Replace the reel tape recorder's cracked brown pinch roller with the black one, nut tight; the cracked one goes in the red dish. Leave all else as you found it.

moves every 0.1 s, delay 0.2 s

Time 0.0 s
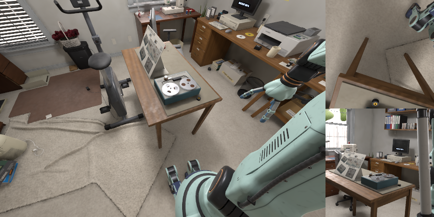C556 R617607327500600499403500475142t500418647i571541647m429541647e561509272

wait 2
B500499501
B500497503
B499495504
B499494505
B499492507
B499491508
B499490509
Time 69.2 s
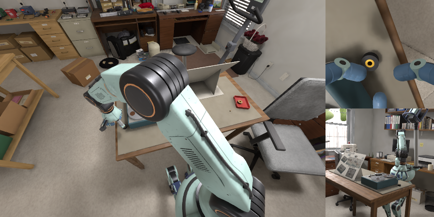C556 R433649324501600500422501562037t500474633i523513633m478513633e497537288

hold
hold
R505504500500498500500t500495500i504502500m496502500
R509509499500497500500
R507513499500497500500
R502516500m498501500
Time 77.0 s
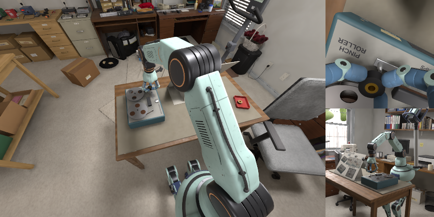C556 R480635383500600500520500402024t500475632i509506632m480513633e519542311

R504502498
R507504496i497498498
R506506497
R502507499
R500508500
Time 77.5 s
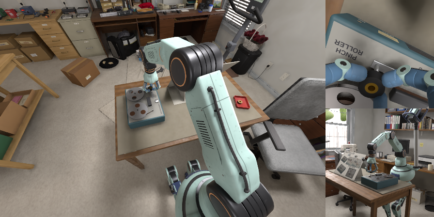C556 R482636382500600500520500402025t500475632i509506632m479513633e520541310

R499508500
R500508500
R500508499
R500508500
R499508500m508491494
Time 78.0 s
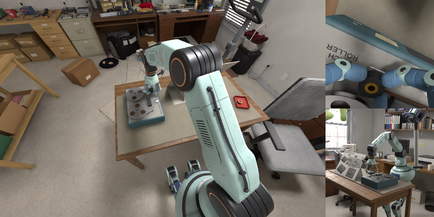C556 R482640382500600500520500402025t500475632i509506632m479513633e519543311

R499507500i498499499m508492494
R499505499t500508495i497498498m509491493
R499504500t500509495i495498498m510490493
Rt500510494i494497497m510490492
hold
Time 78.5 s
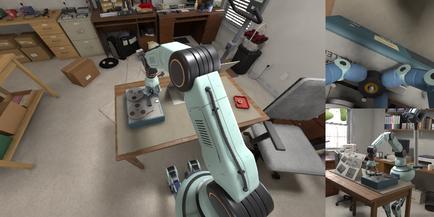C556 R482643382500600500520500402025t500474632i509506632m480513632e519544312

Rm510489492
Rt500508496i495498497m508492494
Rt500503499i498499499m503497498
Rt500499500i501500500m499500500
Rt500497500i503502500m497502500
Rt500494500i504503500m495503500
Rt500492501i516509500m492504502
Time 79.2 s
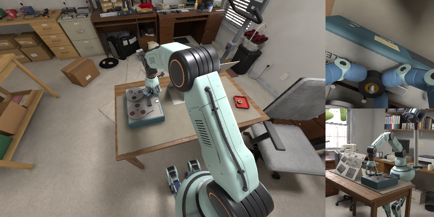C556 R482644382500600500520500402025t500474632i510506632m480513632e519544312

R500499500t500497500m497501500
Rt500502500i510505500m500499500
hold
hold
R501499500t500501500
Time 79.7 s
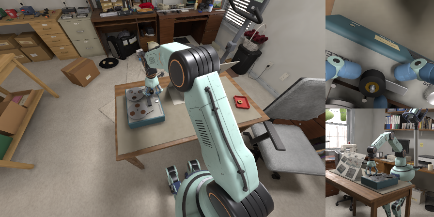C556 R482644382500600500520500402045t500468632i525514632m474516633e519544312

R501498500
R501498500
R501498500
R500497500
R500490499500501500500
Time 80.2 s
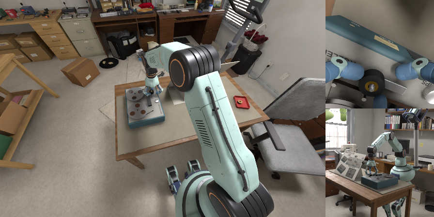C556 R482643382500600500520500402042t500471632i525514632m475515632e519544312

R501483497500506500500
R503484490500523500500
R506488483500540500500
R507495480499548500500
R508500479499550500500
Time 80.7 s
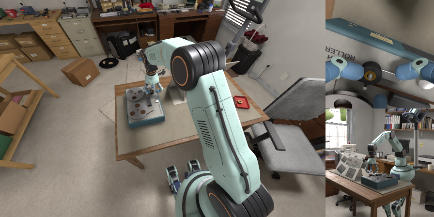C556 R483637380500600500504500400042t500471632i525514632m475515632e521539309

R508502479499551500500
R507502479499550500500
R507502480499549500500
R507502482500544500500
R504501489500527500500
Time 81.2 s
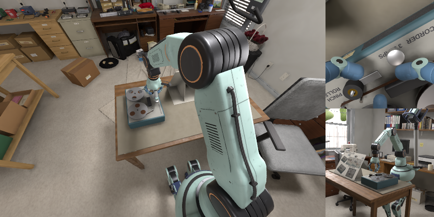C556 R487636369500600500422500437042t500471632i525514632m475515632e524531302

R501500496499510500500
R500501500
hold
hold
hold
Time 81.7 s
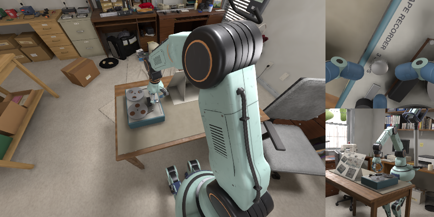C556 R489637364500600500403500476042t500471632i525514632m475515632e525528299

R501506500t500502500i499499500m501499500
R501513500t500505499i495497498m505497498
R500516500t500502500i498499500m501499500
R500515500t500504499i495497498m505497498
R500511500t500500499i499500500m501499500
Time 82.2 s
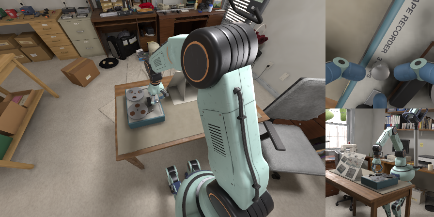C556 R489641364500600500403500475037t500474632i523513632m477513632e525529300

R500507500t500503499i495497498m505497498
Rt500500501i499500500m501499500
Rt500499502i502501502m498501502
Ri503502502
Rt500499500
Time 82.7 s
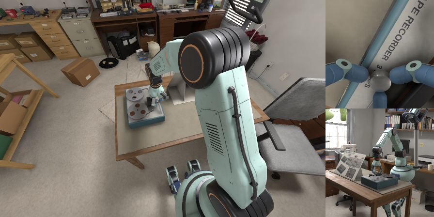C556 R489645363500600500403500475030t500476632i519511631m481511631e524531302

Rt500506500i496498500m504498500
hold
R500501500501500500500m505497500
Rt500504500i496497500m504497500
Ri496498500m504497500
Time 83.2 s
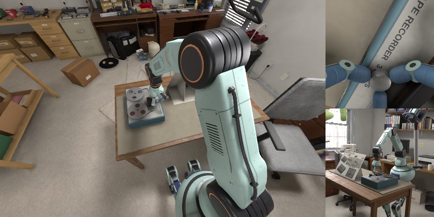C556 R489645363500600500403500475026t500480633i518511632m482511633e524531302

Rt500499500i500499500m501500500
Rt500501498i496498497m504498497
Rt500505496i492495494m508495494
R500498500t500508495i489494493m511494493
R499487501500498500500i491495494m509495494
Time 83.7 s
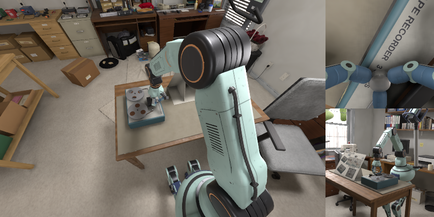C556 R489645363500600500403500475022t500481633i516509632m484509632e524531302

R498476503500493500500
R495476510500475500500t500505497i493496496m507496496
R492483519500457499500t500504498i495496497m505497497
R490492523500450499500i494496497m506497497
R489498524500447500500t500505497i493495496m507496496
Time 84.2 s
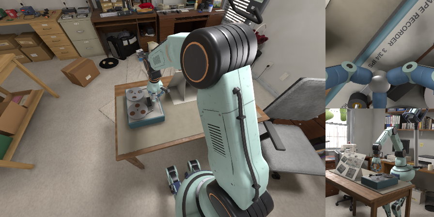C556 R488636367500600500413500451020t500481632i515509631m485508631e524529300

R489500523500446500500t500506496i492495495m508495495
R489500523501446500500t500507496i491494494
R490503521501451500500
R492505518501459500500
R495504510500475500500
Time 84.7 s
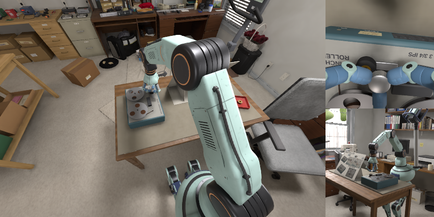C556 R482635379500600500494500400019t500481632i515509631m485508631e520538308

R499501503
R500500500501499500500
hold
hold
R500504500
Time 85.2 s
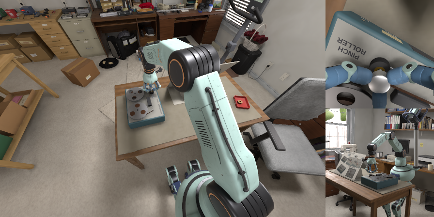C556 R480637383500600500524500403019t500481632i515509631m485508631e519543311

R499507499
R499507499
R500505499
R500504500
R500504500
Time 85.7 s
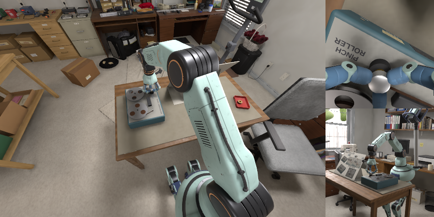C556 R480639383500600500524500403019t500481632i515509631m485508631e518544311

hold
hold
R500500500499525500500
R499500500499550501500
R499500501500558501500i492493494
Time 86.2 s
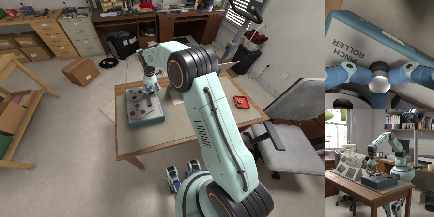C556 R480640383500600500519500402019t500481632i515509631m486508631e518544312

R499500501500558500500
R499500501499559500500
R500501501499560500500
R500501501500560500500
R500500501500560501500
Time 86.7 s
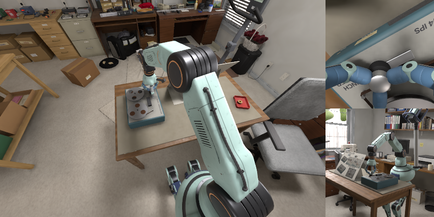C556 R480640383500600500422500438019t500481632i516508632m486508631e518545312

R500500501500559501500
R500501501499559501500m506494495
R500501501499560501500
R501501501500559500500
R501501501500559500500
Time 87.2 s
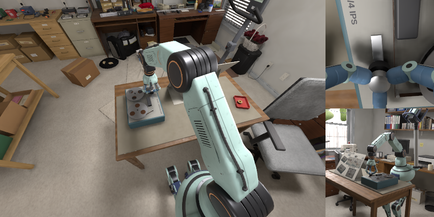C556 R480640383500600500410500543020t500481631i516508631m486508631e518545312

R501500500500559501500
R501500500500559501500
R501501500500559500500
R501501500500559500500
R500501500500559501500
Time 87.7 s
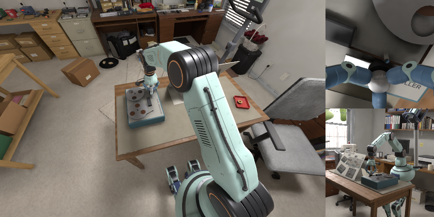C556 R480640383500600500500500600020t500481631i516508631m486508631e518544312

R500500500500560501500
R500500500500560500500
R500501499500559500500
R500501499500560500500
R500500499500560500500
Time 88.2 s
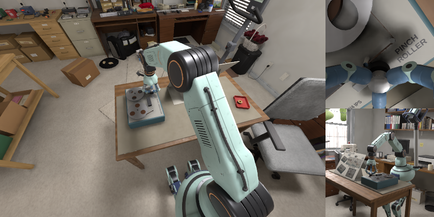C556 R480640383500600500590500544019t500481631i516508631m486508631e518544312

R499500500500559500500
R499501500500559501500
R499500500500555501500
R500500500499534500500
hold
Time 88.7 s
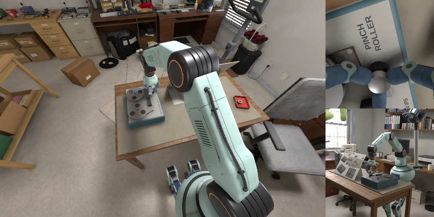C556 R480641383500600501579501439019t500481631i516508631m486508631e518544312

hold
hold
R500500501t500503499i496496497m503497498
R500500502500499500500t500500499i499500500m501500500
R500500502500495500500t500498500i502501500m498501500
R500500501500487500500t500496500i503501500m497501500
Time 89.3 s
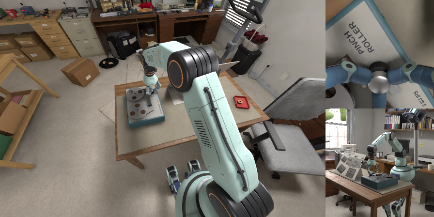C556 R480641383500600500566500425020t500481631i516509631m485508632e518544312

R500499501500469500500m498501499
R500497500500451499500t500499500
R500498500500444499500
R500499500500442500500
R500500500500442500500
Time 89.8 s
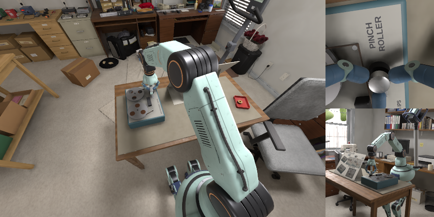C556 R480640383500600500596500472027t500478631i518510632m482510632e518544312

R500500500501442500500
R500500500500442500500t500499501i501501501m499501501
R500500500500441500500m498501501
R500501500500441500500m498502501
R500500500500442500500i501501500
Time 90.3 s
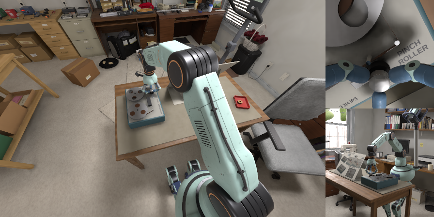C556 R480640383500600500569500573027t500477632i519510632m482510632e518544312

R500500500500441500500i501501500
R500500500501441500500
R500500500501442500500
R500500500500442499500
R500500500500442499500
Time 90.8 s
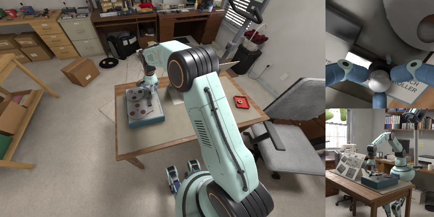C556 R480640383500600500465499594030t500477632i520511632m480512632e518544312

R500500500500441500500
R500500500500441500500
R500500500501441500500
R500500500501441500500
R500500500500442499500
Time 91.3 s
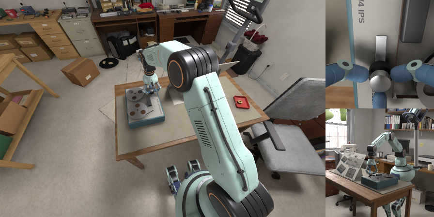C556 R480640383500600500401500511030t500477632i520511632m480512632e518544312

R500500500500442499500
R500500500501442500500
R500500500501442500500
R500500500500441500500
R500500500500441499500
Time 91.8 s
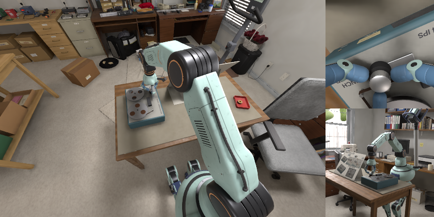C556 R480640383500600500445500416030t500477632i520511632m480512632e518544312

R500500500501445500500
R500499500500466500500
R500499500500488500500
hold
hold
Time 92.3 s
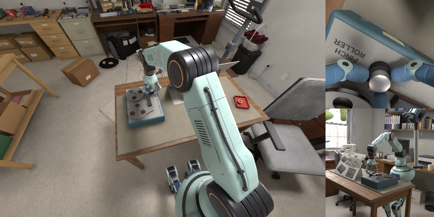C556 R480640383500600500528500404030t500477632i520512632m480512632e518544312

Rt500505500i496498500m504498500
R500501500
R500501500500501500500t500505500i496498500m504498500
Rt500504500i496498500m504497500
R500500500500503500500t500500499i498499499m502499499
R500500500500509500500t500502497i494497496m506497496
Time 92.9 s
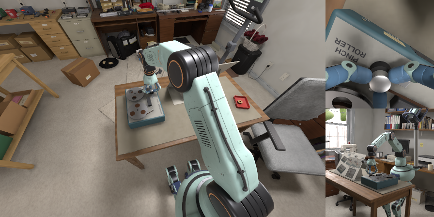C556 R480640383500600500528500404023t500481633i517510633m483510633e518544312

R500500500500528500500t500506495i490494493m509494493
R500500500500548500500i490494493m510494493
R500500500500556500500m509494494
R500500500499559500500i490496494
R500500500499560500500
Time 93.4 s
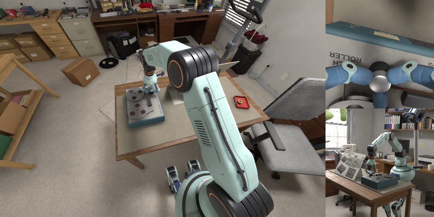C556 R480640383500600500487500401020t500482631i516508632m485509632e518544312

R500500500500559500500
R500499500500559500500
R500500500500560501500
R500500500500559501500
R500499500499559500500
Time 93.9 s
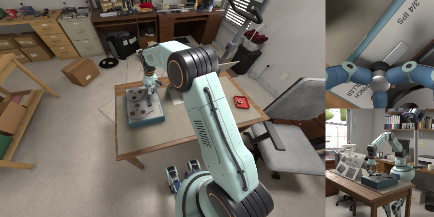C556 R480640383500600500405500468020t500482631i516508632m485509632e518544312

R500500500499559500500
R500500500500559500500
R500500500500560500500m508493494
R500500500500560501500
R500500500500559501500
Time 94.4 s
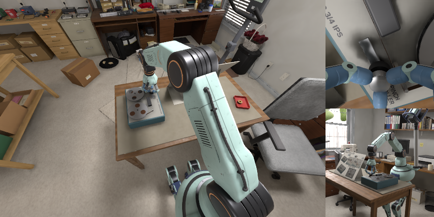C556 R480640383500600500430500571020t500482631i516508632m485509632e518544312

R500500500499558501500
R500500500499559500500
R500500500500560500500
R500500500500559500500
R500500500500560501500
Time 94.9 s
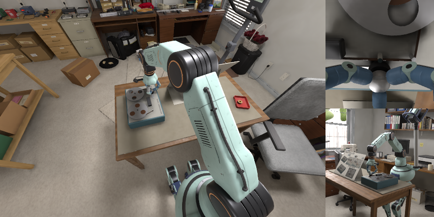C556 R480640383500600500534500594020t500482631i515509632m484509632e518545312

R500500500500560501500
R500500500500559500500
R499500500500560500500
R499500500500559500500
R500500500500560500500
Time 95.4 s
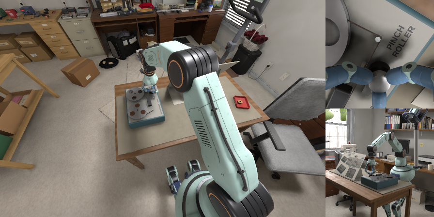C556 R480640383500600500599500511020t500482631i515509632m484508632e518544312

R500500500500555500500
R499500500500535501500
hold
R500500500500502500500
Rt500506497i491494494
